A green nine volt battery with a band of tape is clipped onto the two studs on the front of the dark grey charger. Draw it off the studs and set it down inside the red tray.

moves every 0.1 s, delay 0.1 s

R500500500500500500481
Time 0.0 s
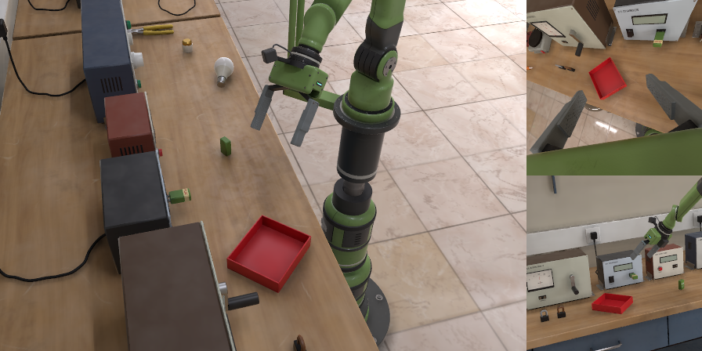C543 R506663455464575444432520570104

R495503500501502500500
R487507499502504501463
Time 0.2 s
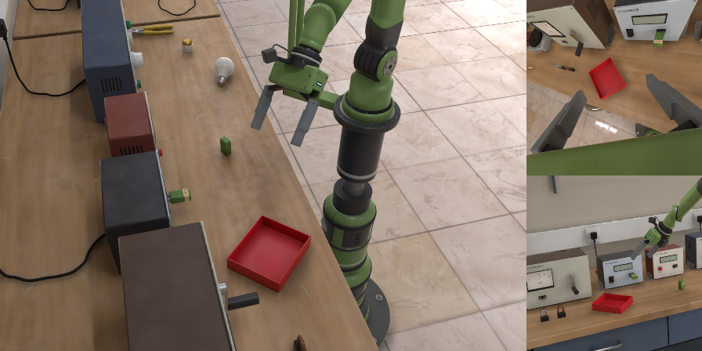C543 R506663455463575445432519571096

R476514497504507502500
R464522496505511503466
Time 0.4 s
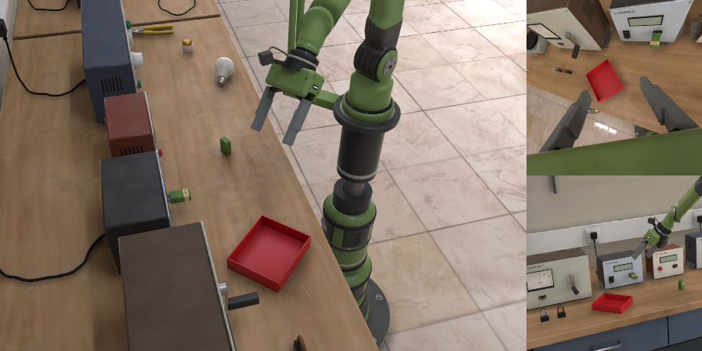C543 R501665454460576448435517574068

R456528497506514504500
R453531497506515505500
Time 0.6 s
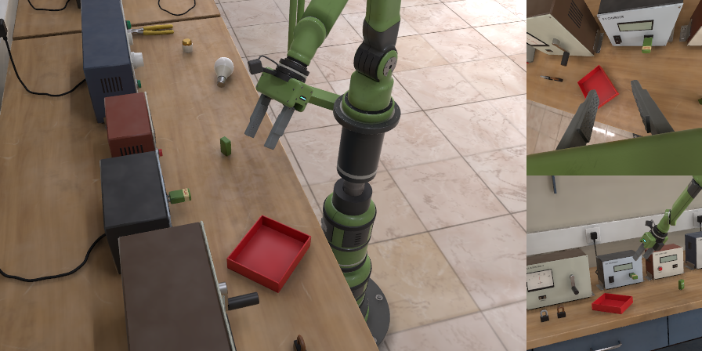C543 R493671453454577455442512581049

R453532497504515506500
R452534497503514506500
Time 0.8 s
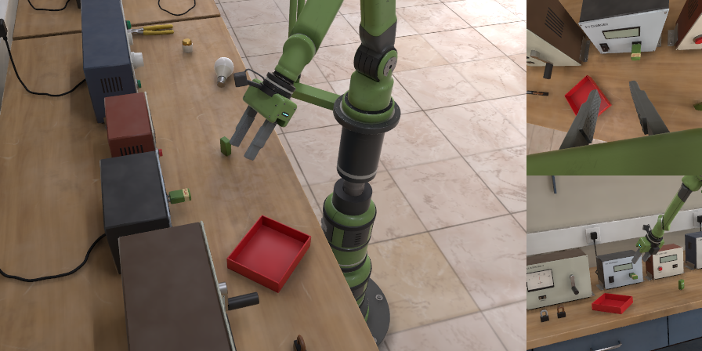C543 R483677453447577463450507587049

R452534498502514507500
R452534499502514507500
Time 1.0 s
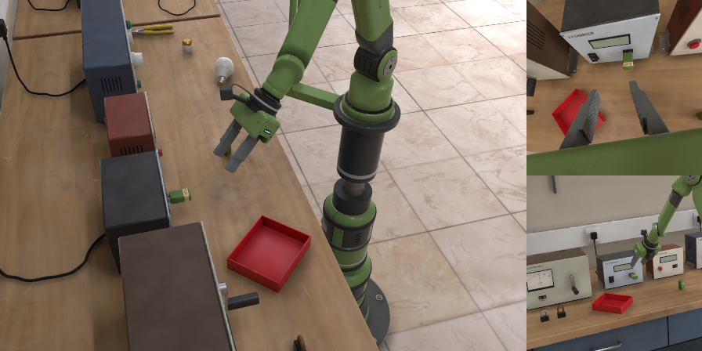C543 R474684452441575470458504591049

R458532499501512507500
R465527500500510507500
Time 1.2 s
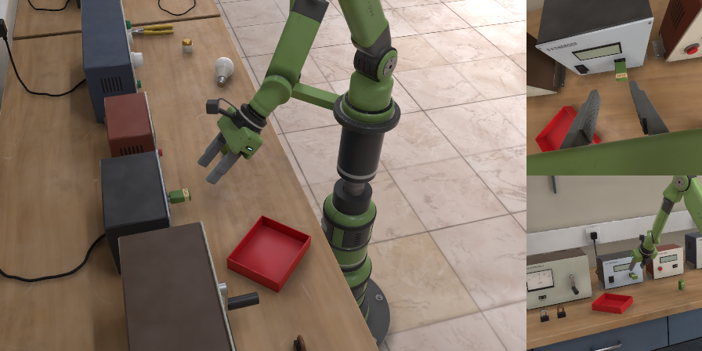C543 R465691452435572476466501594049

R474521500499507506500
R482514500499505504500
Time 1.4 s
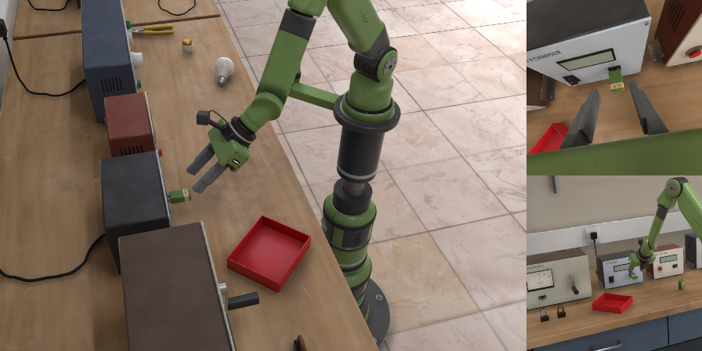C543 R459696452431569479471500596049

R490508500500503502500
hold
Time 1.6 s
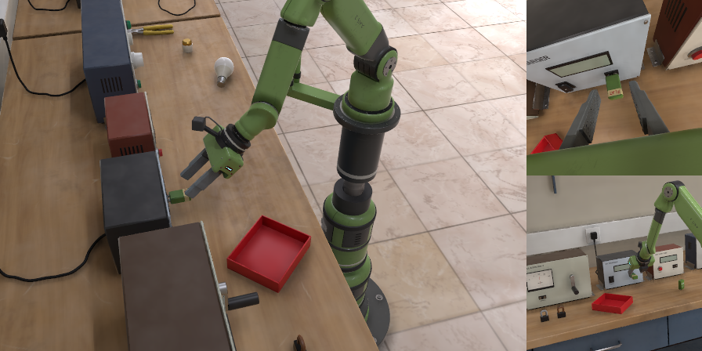C543 R457698452429568481474500596049

hold
R500500501
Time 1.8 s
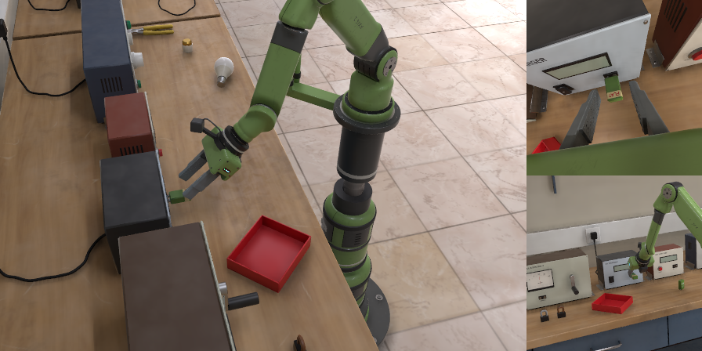C543 R457698452429568481474500597049

hold
hold
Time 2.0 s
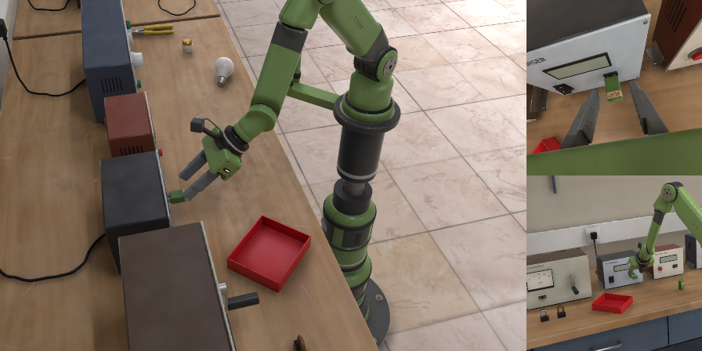C543 R457698452429568481474500597049

R494506497
R488511494500500500487
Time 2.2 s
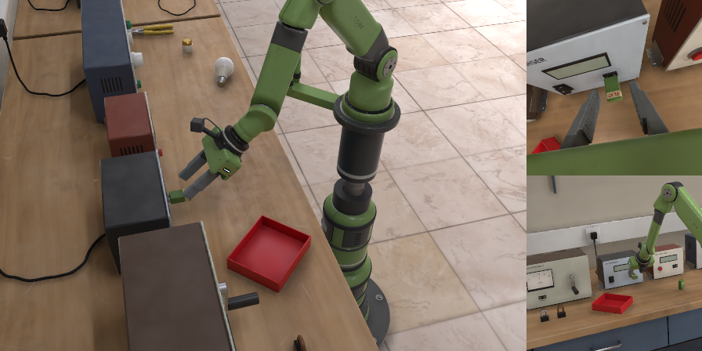C543 R456698452429568481474500597049

R486513494
R489511496
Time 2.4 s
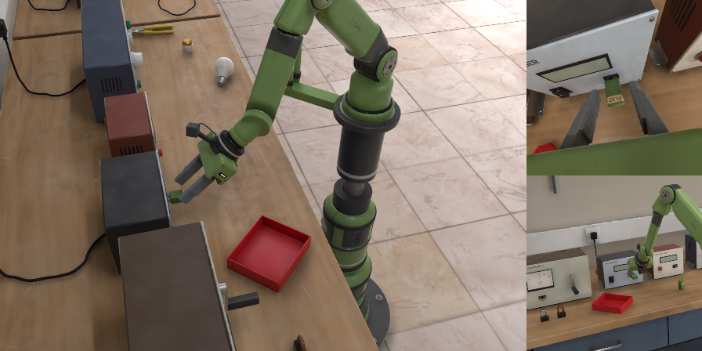C543 R453701451429568481474500597040

R494507498
hold
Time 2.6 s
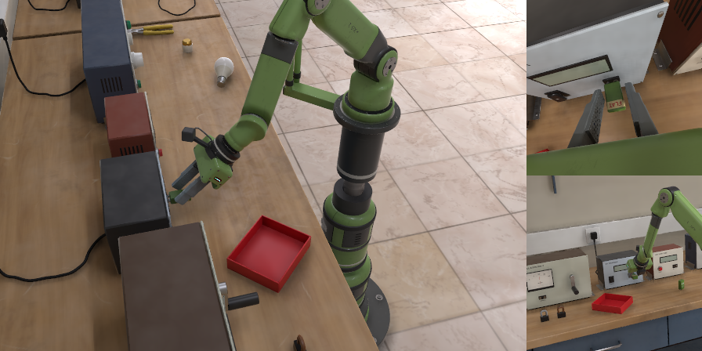C543 R451703450429568481474500597036

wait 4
R500500499
R500500498
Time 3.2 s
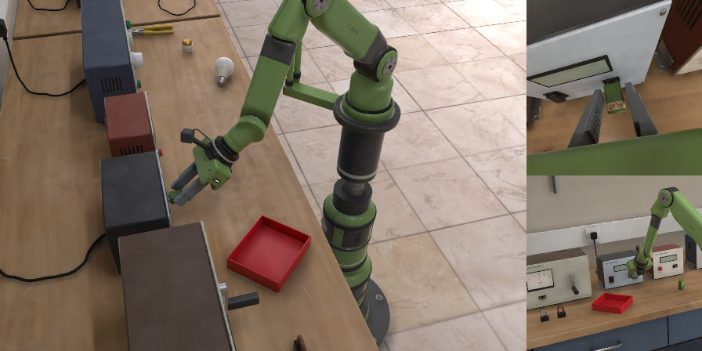C543 R452703450429568481474500597036

hold
hold
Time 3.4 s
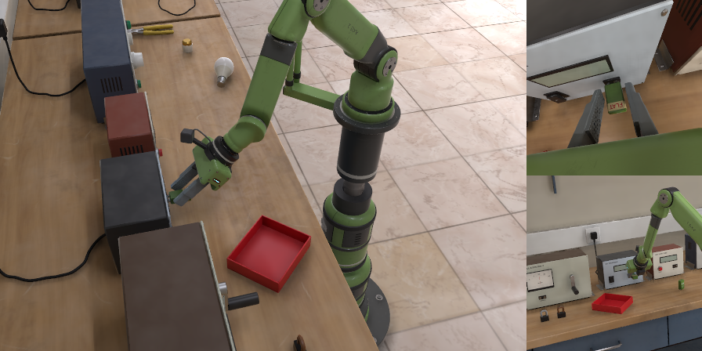C543 R451703450429568481474500597036

hold
R500500500500500500465
hold
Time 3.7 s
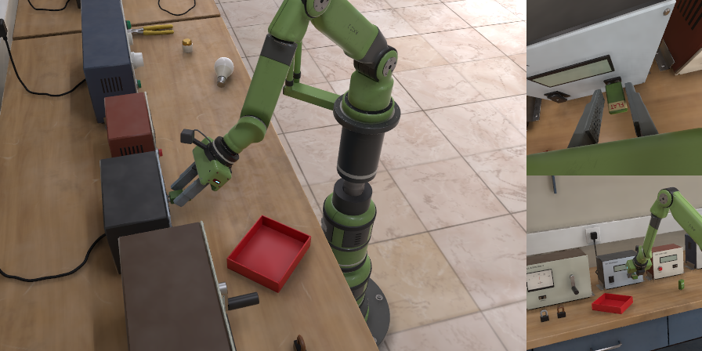C543 R452703450429568481474500597036

hold
hold
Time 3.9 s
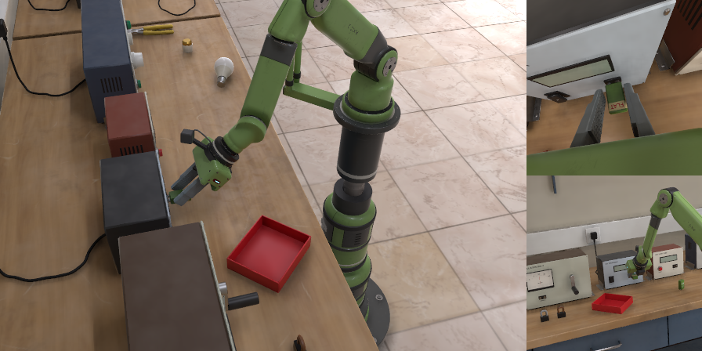C543 R451703450429568481474500597026

hold
hold
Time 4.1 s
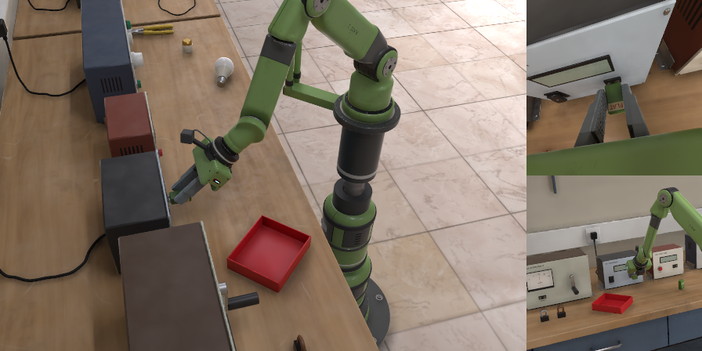C543 R452703450429568481474500597025

R504499501
R511499503
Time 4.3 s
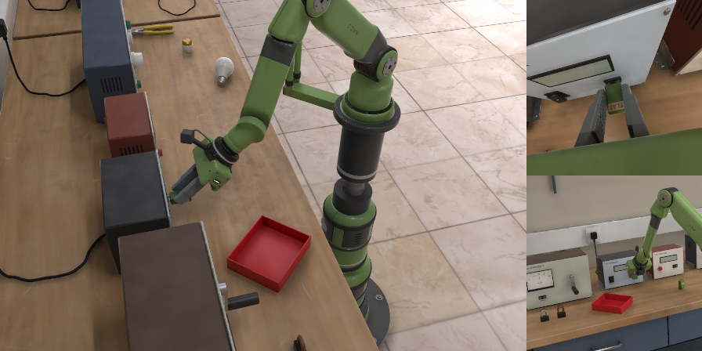C543 R452703450429568481474500597025

R523497501
R535492496
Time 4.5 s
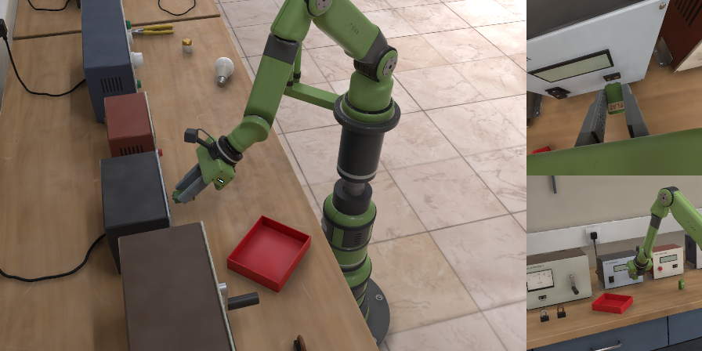C543 R456702450429568481474500597025

R544488486
R547487475
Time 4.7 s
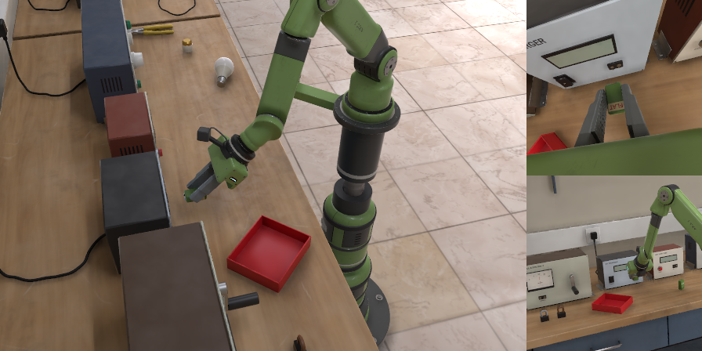C543 R465700448429568481474500597025

R548489468
R548492463
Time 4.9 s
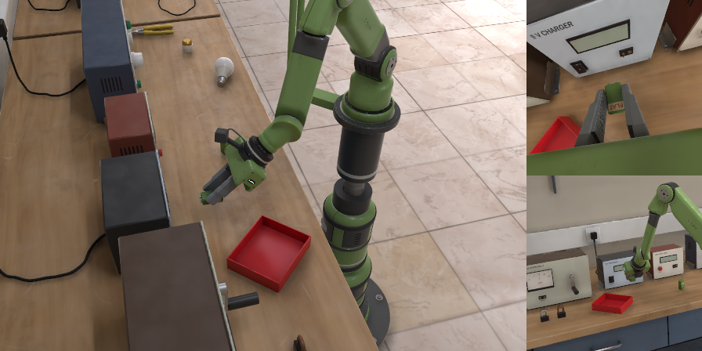C543 R474698442429568481474500597025

R546497462
R545502460
